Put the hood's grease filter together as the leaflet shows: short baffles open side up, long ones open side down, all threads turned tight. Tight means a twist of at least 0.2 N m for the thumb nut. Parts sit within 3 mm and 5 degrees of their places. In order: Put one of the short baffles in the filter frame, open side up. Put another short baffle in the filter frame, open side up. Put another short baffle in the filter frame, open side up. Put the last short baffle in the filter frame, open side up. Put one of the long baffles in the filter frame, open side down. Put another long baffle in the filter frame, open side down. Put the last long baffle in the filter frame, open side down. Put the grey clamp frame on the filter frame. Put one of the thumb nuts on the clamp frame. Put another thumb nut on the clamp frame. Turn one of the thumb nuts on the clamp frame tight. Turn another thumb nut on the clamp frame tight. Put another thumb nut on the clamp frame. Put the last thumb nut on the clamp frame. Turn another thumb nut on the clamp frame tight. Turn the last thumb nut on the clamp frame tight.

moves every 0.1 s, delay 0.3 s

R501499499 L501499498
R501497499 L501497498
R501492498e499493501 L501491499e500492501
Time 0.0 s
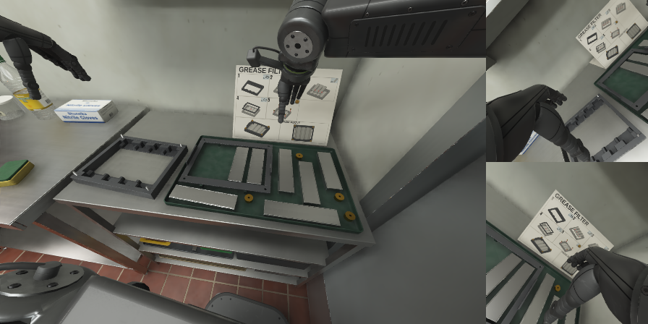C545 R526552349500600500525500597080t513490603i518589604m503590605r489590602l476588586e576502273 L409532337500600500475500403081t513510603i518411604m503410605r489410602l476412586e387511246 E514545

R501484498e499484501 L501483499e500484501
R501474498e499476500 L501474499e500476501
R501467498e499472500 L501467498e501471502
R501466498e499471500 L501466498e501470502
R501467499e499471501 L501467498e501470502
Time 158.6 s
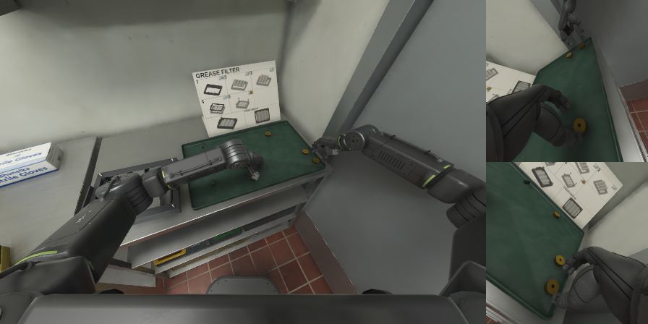C551 R582631368500600500466500594041t513512604i520566605m506567605r492534556l482533550e614572277 L512631345500600500435500424042t512488605i520433605m506434605r492466555l482468550e427593299 E500550

R499509496 L498510498
R499515496 L497516498
R499519496 L498519498
R499519497 L498518498
R499516498 L499516499
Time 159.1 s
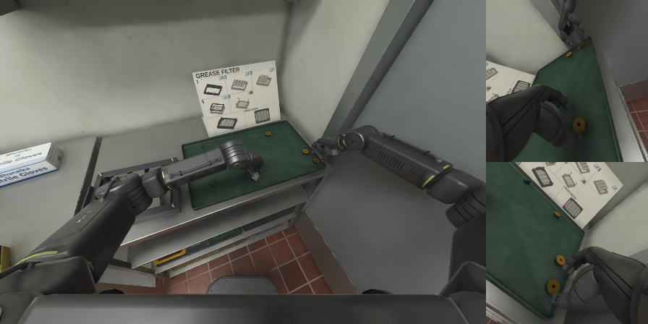C551 R582632367500600500466500594041t513512604i520566605m506567605r492534556l482533550e614573277 L511632345500600500435500424042t512488605i520433605m506434605r492466555l482468550e427593298 E500550

R498511499 L499510499
hold
hold
Rt500503500i500497500m500497500 Lt500496500i500503500m500503500
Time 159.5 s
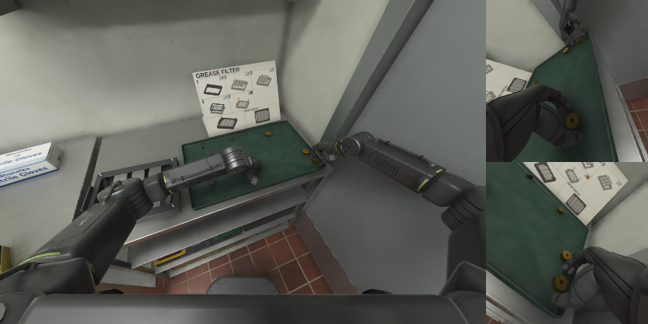C551 R582638367500600500466500594041t513512604i520566605m506567605r492534556l482533550e613575276 L511638345500600500436500424042t512488605i520433605m506434605r492466555l482468550e427596297 E500550

Rt500505500i500495500m500495500 L499500499t500493500i500505500m500505500
Rt500505500i500495500m500495500 Li500505500
Rt500504500i500495500m500495500 Lt500495500i500505500m500505500
Rt500504500i500495500m500495500 Lt500495500i500505500m500505500
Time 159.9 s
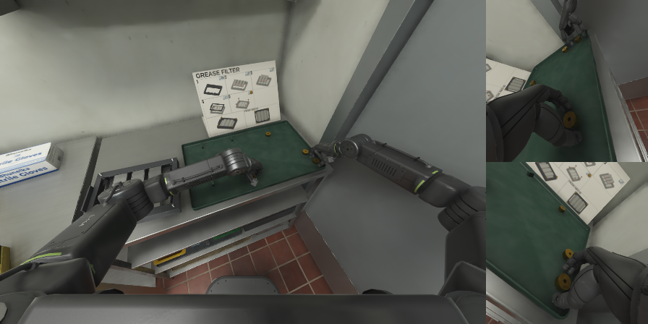C551 R582640367500600500466500594041t513513604i520566605m506566605r492534556l482533550e613576277 L511640345500600500435500424041t512487605i520434605m506434605r492466555l482468550e427596296 E500550

Ri500495500m500495500 Li500505500m500505500
Rt500504500i500495500m500494500 Lt500495500i500506500m500505500
Rt500504500i500495500m500494500 Lt500495500i500506500m500505500
Rt500504500i500494500m500494500 Lt500499500i500501500m500501500
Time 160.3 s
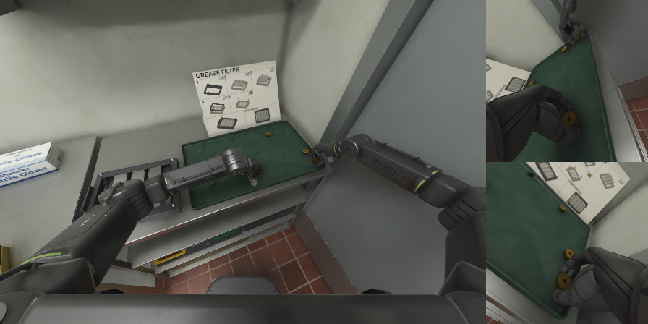C551 R582640367500600500466500594029t513518604i520559605m506560605r492534556l482533550e613576277 L511640345500600500435500424027t512480605i520440605m506440605r492466555l482468550e427596296 E500550

Rt500503499i500498499m500498499 Lt501492498i499503499m499503499r500500499l500499499
Rt501510498i499496499m499496498r500500498l501500498 Lt502484495i499506498m499505497r500500497l500500498
Rt502518495i499494498m499494497 Lt502481493i499509497m499508496
Rt502519495i499492498m499493497r500500497 Lt502482494l501500498
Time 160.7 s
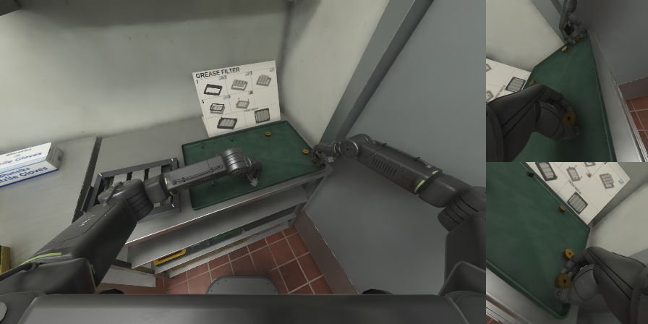C551 R582640367500600500466500594022t513520605i520555606m506554606r492534556l482533550e613576277 L511640345500600500435500424022t512479605i520444606m506444606r492466555l482468550e427596296 E500550

Rt501519495i499490497m500491497l501500498 Lt502482494i498511497m500509497r500500498l501500498
R499497498m500490496r500500498 L499498499r500500498
R499493498r500500498l500500498 L499493499r500500498l500500498
R498487498i498490497r500500498l500500498 L499487499
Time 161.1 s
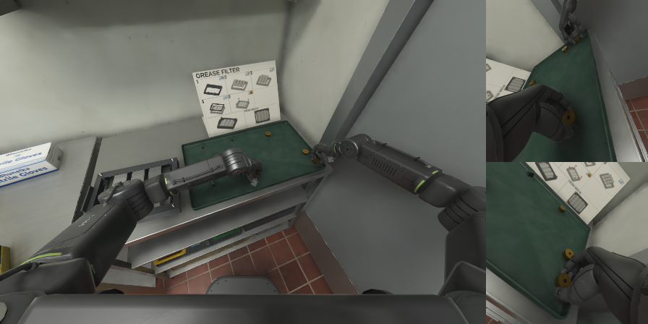C551 R582640367500600500466500594019t513522604i520554606m505554605r492534554l482533548e613576277 L511640345500600500435500424019t513476604i521444605m505444605r492466553l482468548e427596296 E500550

R498477499e503489502 L499475499r500500498l500500498
R498468498r500500498l500500498 L499465499
R498460493 L499452499
R499457486 L499445499t501482495r499499498l500499499e498475515
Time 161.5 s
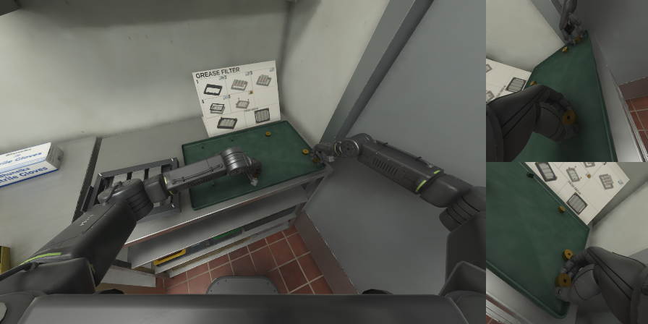C551 R582638367500600500466500594019t513522605i521554606m505554605r492534551l482533546e613575276 L511638345500600500435500424019t513476604i520444606m505445605r492466551l483467546e427596296 E500550

R499457475r500501498l500501499 L499449498e497470516
R500460466 L499458498e496469515
R500467465 L499473498e496477510
R500475469
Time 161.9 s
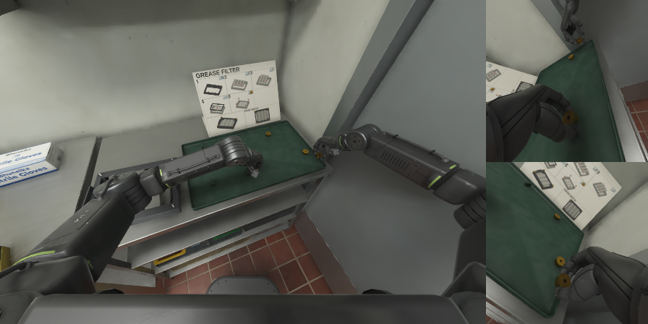C551 R581628365500600500466500594019t513522605i520554606m505554605r492533550l482533544e616570275 L511626345500600500436500424019t512476604i520444606m505445605r492466549l482467544e426591299 E500550

R499484479
Rm500491496r499501499l500501499 Lt502482494r500499499l500499499
L499499500
hold
